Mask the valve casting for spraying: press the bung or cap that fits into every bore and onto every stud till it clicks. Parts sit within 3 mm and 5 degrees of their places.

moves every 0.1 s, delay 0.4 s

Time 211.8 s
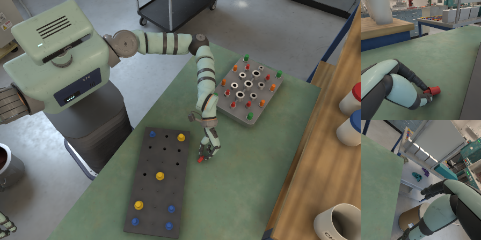C560 R409646278500600500550500414081t513490603i518589604m503590605e331638306 L526726342457576451426500567003t513472604i513450605m506463556e523691454

Li500499500m500500502
Lm500500502
L500497501
L500496501
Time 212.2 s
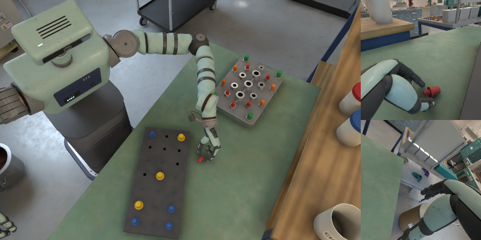C560 R409646278500600500550500414081t513490603i518589604m503590605e331638306 L526726342457576451426500567016t513481604i512441605m506463560e523691454

L502493504
L505487507
L508477510
L508470510
L504467507
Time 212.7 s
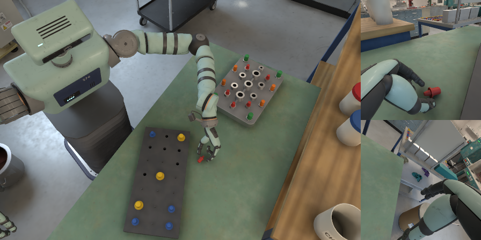C560 R409646278500600500550500414081t513490603i518589604m503590605e331638306 L526725342457576451426500567017t513481604i512440605m506464562e523691454

L501469503
L500476500
L499485500
hold
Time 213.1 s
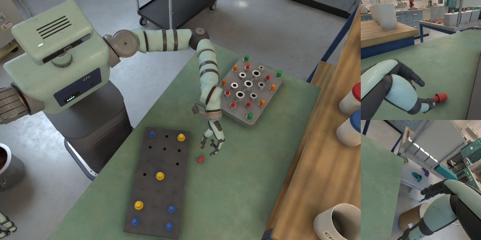C560 R409646278500600500550500414081t513490603i518589604m503590605e331638306 L530716346457576451425500567017t513481604i512440605m506464562e523685457

L499497501
hold
hold
L496492497i500501500
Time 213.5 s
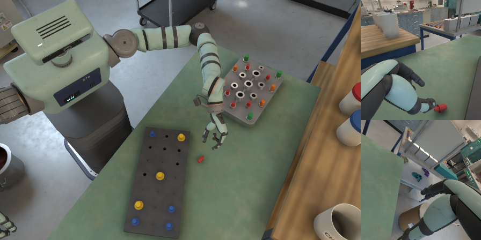C560 R409646278500600500550500414081t513490603i518589604m503590605e331638306 L530707346457576452425500567017t513481604i512440605m506464562e523680457

L491487492501500500500t500495499i501505499m500500499
L488487489505501496500t500498500i500503500m499500500
L488489488509501492500t500497500i500503500
L488491489511500490500t500500501i500500501m500500501
L489492491512500488500
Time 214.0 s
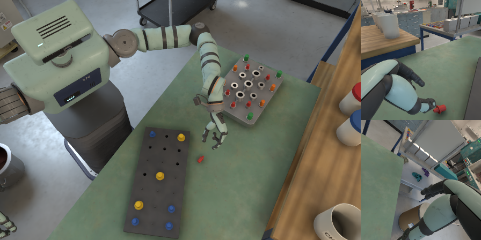C560 R409646278500600500550500414081t513490603i518589604m503590605e331638306 L529705346457576451425500567017t513481604i512440605m506464562e523680457

L490493491513500488500
L490494490513500488500
L489497490513500488500
L489500491513500488500i500500499
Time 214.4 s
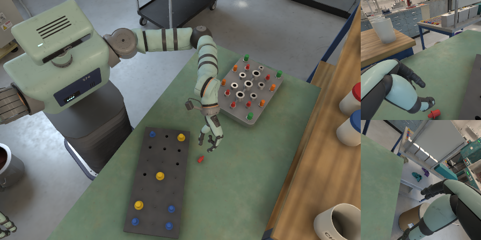C560 R409646278500600500550500414081t513490603i518589604m503590605e331638306 L525701341464585461426499567013t513479604i513443605m505464562e524677448

L491504493513500488500
L493507494513501487500
L495509496513501487500
L496510498513500488500
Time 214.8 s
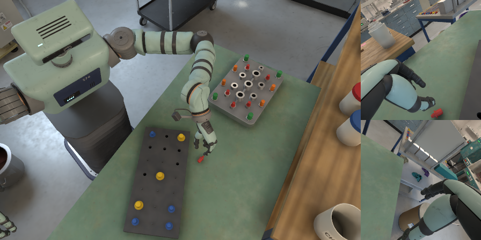C560 R409646278500600500550500414081t513490603i518589604m503590605e331638306 L521700337481596480426500567013t513479605i513443606m505464563e524672435

L497511499513500488500
L497511499513500488500
L497511499513500488500
L498511499513500488500
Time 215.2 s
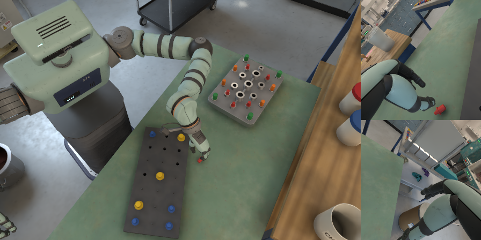C560 R409646278500600500550500414081t513490603i518589604m503590605e331638306 L519704334500600500426500567013t513479605i513443605m505464563e522669423

L498511500513500487500
L498512500513500487500
L498512500513500488500
L498511500512500489500
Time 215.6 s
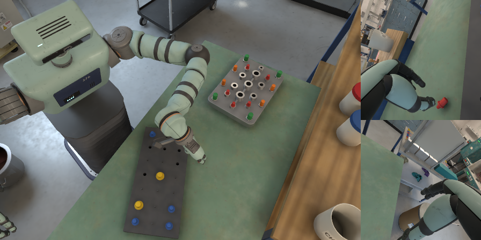C560 R409646278500600500550500414081t513490603i518589604m503590605e331638306 L519709334517596520426500567013t513479605i513443605m505464563e518668412

L498511500508500492500
L499511501504500496500
L499507502
L500501502
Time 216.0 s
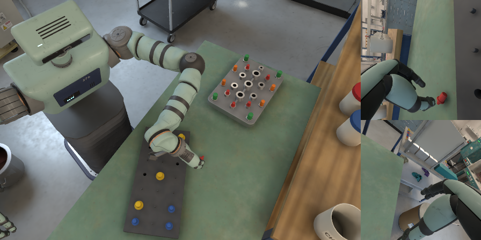C560 R408646278500600500550500414081t513490603i518589604m503590605e331638306 L519715334535585539426500567013t513479605i513443605m505464563e513668402

hold
hold
L502502503500502500500
L504505506500504500500
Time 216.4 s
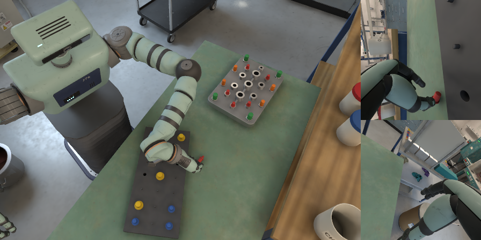C560 R408646278500600500550500414081t513490603i518589604m503590605e331638306 L518720334541579546426500567013t513479605i513443605m505464563e511670398

L505507507500503500500
L505509507
L505509507
L504507507t500496499i500501500
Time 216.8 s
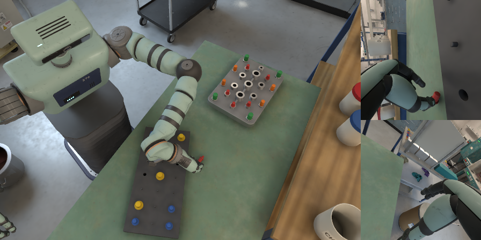C560 R408646278500600500550500414081t513490603i518589604m503590605e331638306 L519721334542579545427500569013t513479605i513443605m505464563e511671399

L503504505t500493499i500503500
L502502503
Lt500496500i500503500
L500500502t500497500i500503500
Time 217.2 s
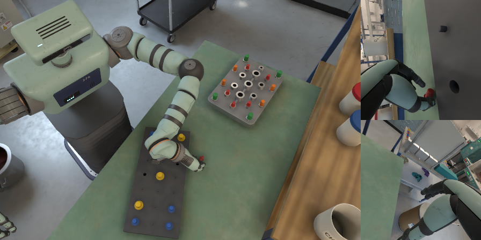C560 R408646278500600500550500414081t513490603i518589604m503590605e331638306 L521725337543579544429500570013t513479605i513443605m505464563e513673402

Lt500497500i500503500
Lt500497500i500503500
Lt500496500i500504500
Lt500499500i500501500
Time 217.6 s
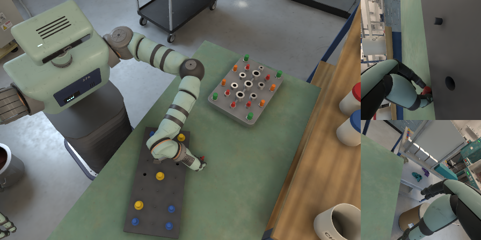C560 R408646278500600500550500414081t513490603i518589604m503590605e331638306 L522726337543579544429500570005t513473604i513446605m505464563e514674403

Lt500496498i500505498m500500498
Lt501494498i501507498m500500497
L500497502t501495499i501505499
L500489502t500495499m500500497
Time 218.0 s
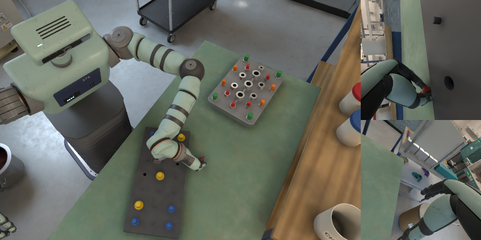C560 R408646278500600500550500414081t513490603i518589604m503590605e331638306 L522726338543579544429500570002t513470605i513448606m505464563e514675403

L500480501499500501500m500500497
L500476501495500505500
L501476502491500509500
L501477503489500512500
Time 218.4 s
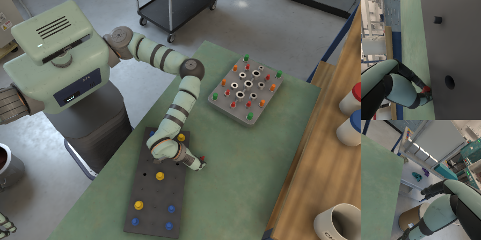C560 R408646278500600500550500414081t513490603i518589604m503590605e331638306 L522726338543579544429500570002t513470604i513449605m506463560e514674403

L501478504488501514500
L502479503487501514500
L502479503487500513500t501494498i500506498m500500498
L502479503487500513500t501495498i500505498
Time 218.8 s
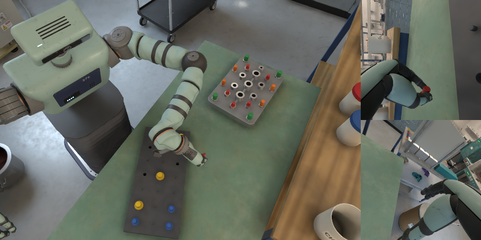C560 R408646278500600500550500414081t513490603i518589604m503590605e331638306 L522716338535586536429500570002t513470604i513448605m506463558e516670407

L501480503487501514500t501496499i500504499
L499481504488501514500t501495498i501505498
L496481506487500514500t501495499i501505499
L492484508487500514500i501504499
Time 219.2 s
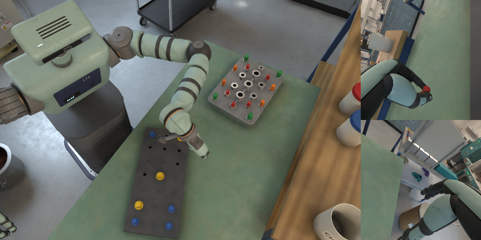C560 R409646278500600500550500414081t513490603i518589604m503590605e331638306 L522708338516597518430499571001t513470604i513449605m506463557e520668418

L490488509487501513500i500505499
L487492510488501513500t501493498i501507498m500499499
L486496511488500514500i501508498
L486498511487500514500t500491497i501509497m500499498
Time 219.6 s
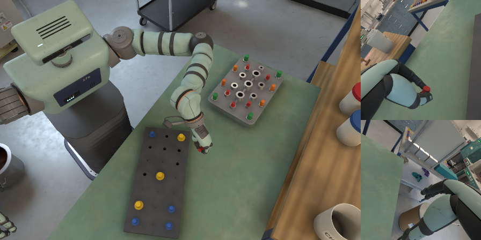C560 R409646278500600500550500414081t513490603i518589604m503590605e331638306 L521700339495600498431498572002t513470604i513448605m506463556e523668428

L486500511487501514500t500490497i501510497
L485502511488501514500
L486505510488501514500i502510497m500500499
L488509509487501514500
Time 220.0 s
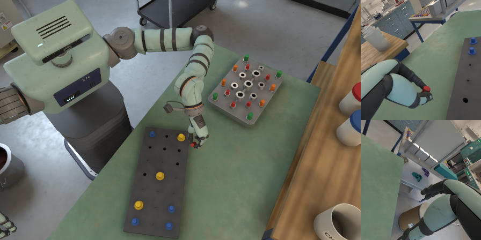C560 R409646278500600500550500414081t513490603i518589604m503590605e331638306 L514698342476595479432499573002t513470604i513449605m506463555e524670440

L490513508487500514500
L493516507487500514500
L496518505487501514500
L499519503487501514500t502492497i501508497
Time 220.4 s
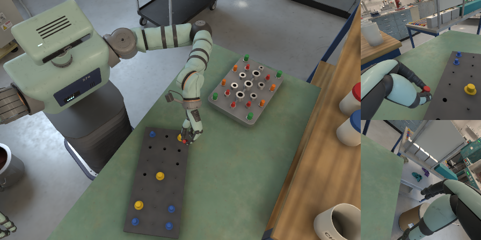C560 R409646278500600500550500414081t513490603i518589604m503590605e331638306 L508698346459584464433499574001t513469604i513449605m506462553e524674452

L500519502488501513500t502493498
L500517501492500509500t502492497
L499514501496500505500t501493498i501507498
L498508501498500502500t500496499i500504499
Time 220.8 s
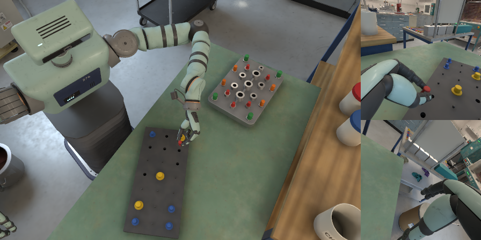C560 R409646278500600500550500414081t513490603i518589604m503590605e331638306 L504706348441562448434500575001t512469604i514449605m506462553e522680461

Lm500500502
hold
Lm500501502
hold
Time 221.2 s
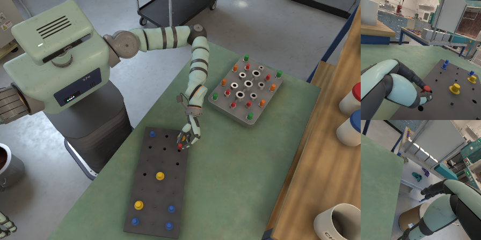C560 R409646278500600500550500414081t513490603i518589604m503590605e331638306 L504713348434549443434500575002t513470604i514449605m506462553e521688464

hold
L499498500
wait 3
L499501501
L499503501
L499504501
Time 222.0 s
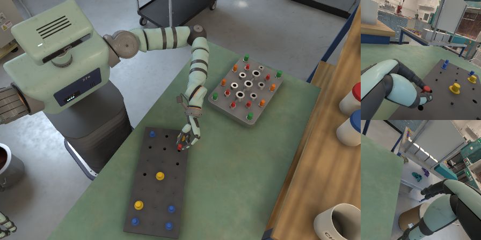C560 R409646278500600500550500414081t513490603i518589604m503590605e331638306 L504713348434549442434500575002t513470604i513448605m506463555e521688464

L499504501
L499504501e501501498
L499504501
L499504501
L499504501
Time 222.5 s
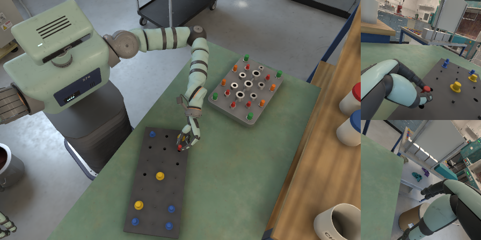C560 R409646278500600500550500414081t513490603i518589604m503590605e331638306 L504715348434549442434500575002t513470604i513448605m506463555e521689464

L499503501
L499503501
L499502500
L499501500
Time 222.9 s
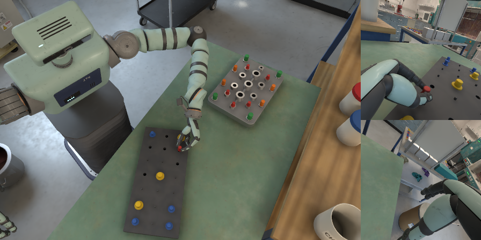C560 R409646278500600500550500414081t513490603i518589604m503590605e331638306 L504717348434549442434500575002t513470604i513448605m506463555e521690464

L499501501
hold
hold
hold
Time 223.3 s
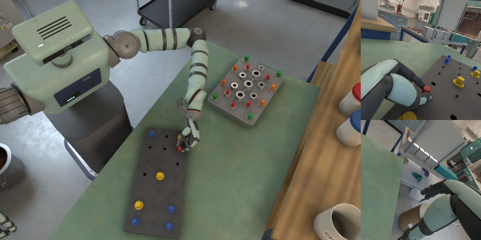C560 R409646278500600500550500414081t513490603i518589604m503590605e331638306 L504719348434549442434500575002t513470604i513449605m506463555e521691464

Lt500497499i500502499m500500501
Lt500499500i500501500m500500501
Lt500501500i500499500m500500499
Lt500502500i500499500m500500499
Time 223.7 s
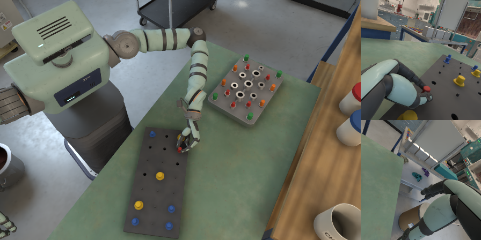C560 R409646278500600500550500414081t513490603i518589604m503590605e331638306 L504720348434549442434500575002t513470605i513449605m506463555e521691464

Lt500503500i500498500
Lt500503500i500497500
Lt500509500i500493500m500500502
Lm500500503
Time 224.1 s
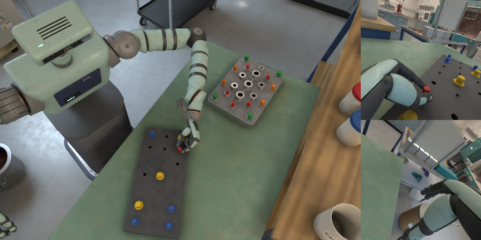C560 R409646278500600500550500414081t513490603i518589604m503590605e331638306 L504720348434549442434500575003t513471605i513447605m506463555e521691464

Lm499500505
Lm499500505
Lm500500504
Lm500500502
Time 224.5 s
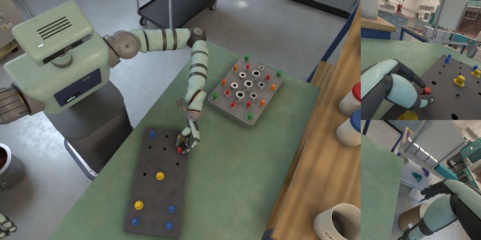C560 R409646278500600500550500414081t513490603i518589604m503590605e331638306 L504720348434549442434500575011t513477605i513443605m506463556e521691464

Lm500500502
hold
L500497502t500501500
L504494505
L509489509
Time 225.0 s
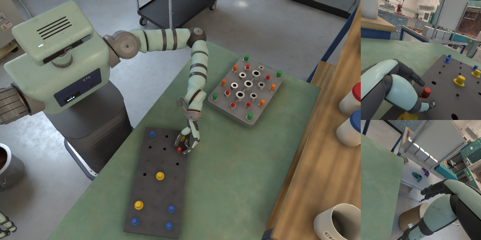C560 R409646278500600500550500414081t513490603i518589604m503590605e331638306 L504720348434549442434500575017t513481605i513440605m505464561e521691464

L512480512
L511473511
L506470507
L501472502
L499479500
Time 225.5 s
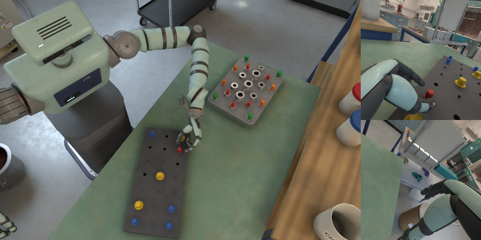C560 R409646278500600500550500414081t513490603i518589604m503590605e331638306 L507718350434549442434500575017t513482605i513440605m505464562e520688466

L499487500
L499494501
hold
hold
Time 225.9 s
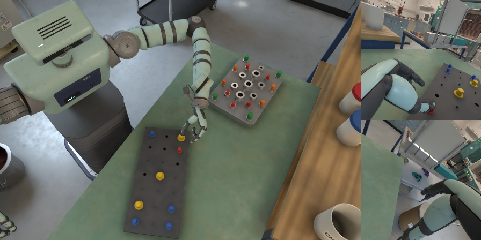C560 R409646279500600500550500414081t513490603i518589604m503590605e331638306 L510706353434549443434500575017t513482605i513440605m505464562e519681470

L497497499505500495500
L495495497510500489500
L494494496511500487500
L494495496511500487500
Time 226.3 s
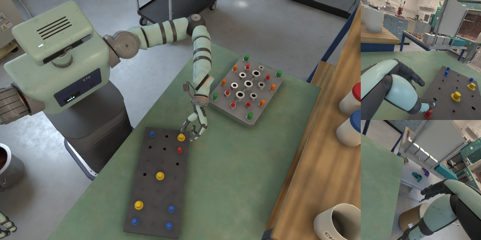C560 R409646278500600500550500414081t513490603i518589604m503590605e331638306 L510703353434549443434500575017t513482605i513440605m505464562e519679470

L494495497511500486500
L494495497511500486500
L494495496512500487500
L494495496512500487500
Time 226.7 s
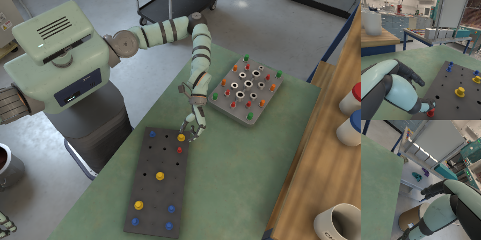C560 R409646278500600500550500414081t513490603i518589604m503590605e331638306 L509703352440560448434500575017t513482605i513440605m505464562e521675466

L494495496511501487500
L494496497511501487500
L494496497512500487500
L494496496512500487500
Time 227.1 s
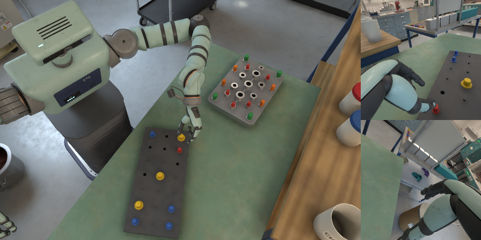C560 R409646278500600500550500414081t513490603i518589604m503590605e331638306 L507702350456581462434500575018t513482605i513440605m505464562e523673459

L494496496511500487500
L494496496511500487500
L493496496511500487500
L494497497510500487500
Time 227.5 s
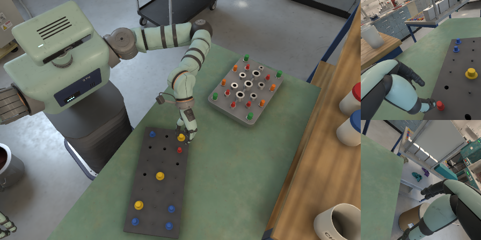C560 R409646278500600500550500414081t513490603i518589604m503590605e331638306 L505701349474594478434500575018t513482605i513440605m505464562e524670448

L496498499506500492500
hold
L500498501
hold
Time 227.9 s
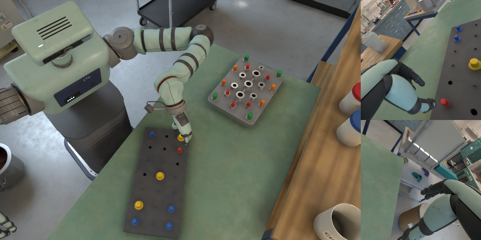C560 R409646278500600500550500414081t513490603i518589604m503590605e331638306 L504700347493600494434500575018t513482605i513440605m505464562e523666435

hold
Lt500503500i500496501m500500503
Lt500512501i502487501m499497517
Lt500521501i504477501m498479536
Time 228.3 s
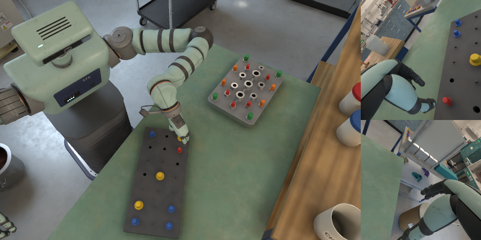C560 R409646278500600500550500414081t513490603i518589604m503590605e331638306 L503700347500600500434500575018t513482605i513440605m505464562e523664431

Lt500525499i504479499m498459538
Lt500519497i505484497m501450525
Lm502466509
Lm502481501
hold
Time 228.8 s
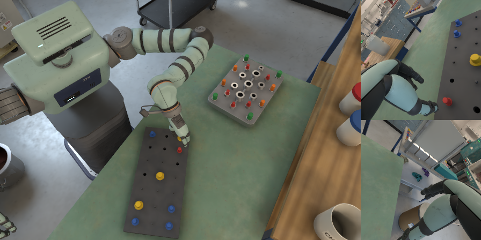C560 R409646278500600500550500414081t513490603i518589604m503590605e331638306 L503700347500600500434500575035t513492606i514427607m504461580e523664431

Li501496499
hold
hold
hold
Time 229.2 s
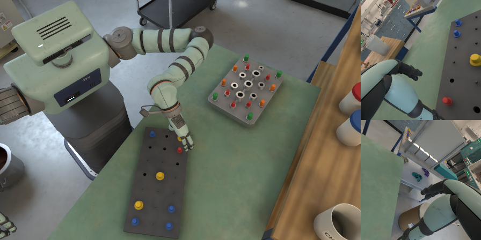C560 R409646278500600500550500414081t513490603i518589604m503590605e331638306 L503700347500600500434500575081t513510603i519415606m505414605e523664431

L500505502t500490502i500505501m500504500
L500513502t500484502i500511501m500510500
L500520502501500500500t500484502i500512501m500511500
L500524501t500488500i500511500m500511500
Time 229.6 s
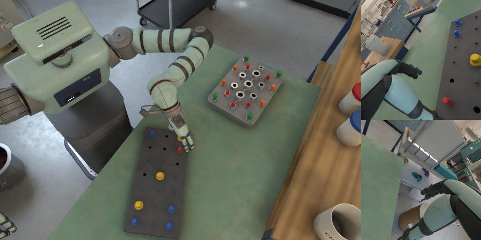C560 R409646278500600500550500414081t513490603i518589604m503590605e331638306 L503700347500600500434500575081t513511603i520412605m505411605e523664431

L499520501t500490500i500510500m500512500
L499513502t500490500i500510500m500512500
L500505502t500488500i500510500m500512500
Lt500489500i500511500m500512500
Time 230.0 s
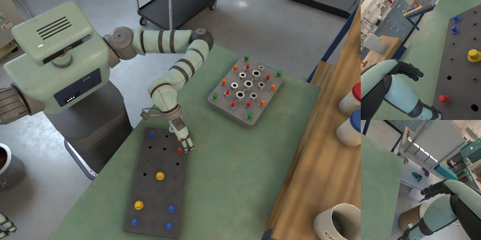C560 R409646278500600500550500414081t513490603i518589604m503590605e331638306 L503704347500600500434500575070t513500605i520420606m505417605e523667431

Lt500490500i500513500m500512500
Lt500499499i500503499m500502499
Lt500493498i500505499m500504499
Lt500497500i500503500m500504500
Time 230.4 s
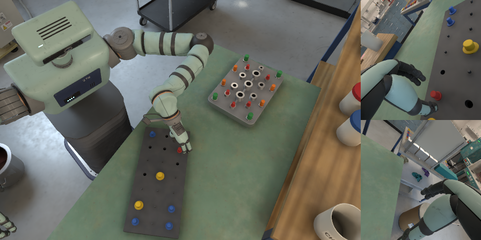C560 R409646278500600500550500414081t513490603i518589604m503590605e331638306 L503713347500600501434499575044t513488605i520432606m505431606e524671431

Lt500496500i500504500m500503500
Lt500495499i500505499m500503499
Lt500501500i500501500m500501500
L500499501t500497499i500502499m500502499
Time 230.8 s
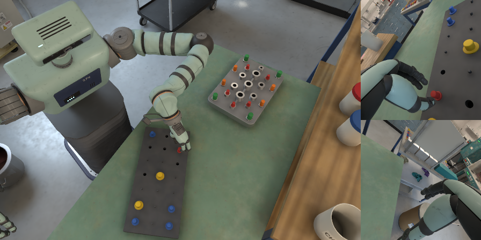C560 R409646278500600500550500414081t513490603i518589604m503590605e331638306 L503713347500600501434499575024t513478604i520442605m505441605e524671431

Lt500502501i500499501m500501501
Lt500499500i500501500
L500501501t500495499i500502500m500502500
L499507501t500501500i500499500m501500500
L499512500m500499500
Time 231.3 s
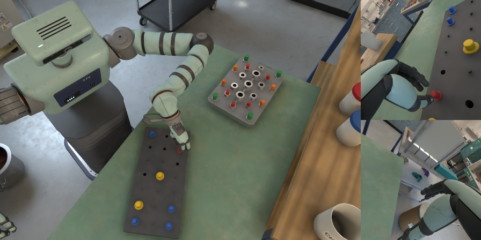C560 R409646278500600500550500414081t513490603i518589604m503590605e331638306 L504713347500600501434499575014t513473604i520448605m505446604e524671431

L500513501500500499500m500499500
L500510501t500497501i500505500m500505500
L499506501i500505500m500505500
L500503501i500505500m500505500
L500501501t500495500i500506500m500505500
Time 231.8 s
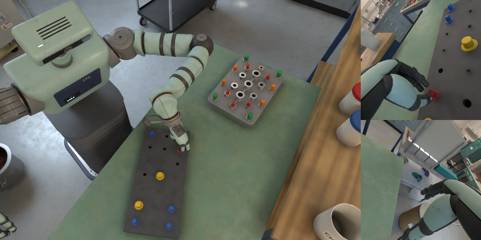C560 R409646278500600500550500414081t513490603i518589604m503590605e331638306 L503716347500600501434499575014t513473604i520447605m506447605e524673431

Lt500499500i500501500m500505500
Lt500498499i500502499m500501500
Lt501492497i499504498m500502498
Lt501487496i499506498m499503498
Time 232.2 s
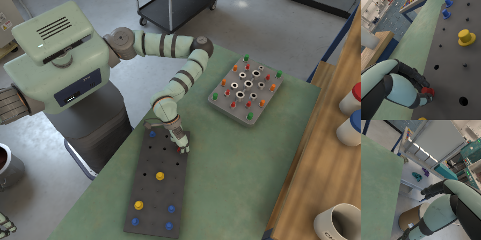C560 R409646278500600500550500414081t513490603i518589604m503590605e331638306 L504720347500600501434500575009t513472605i520450606m506451605e524675431

L499499501
L499494501
L500485501i498506498m500504498
L503474504500498500500i498507498
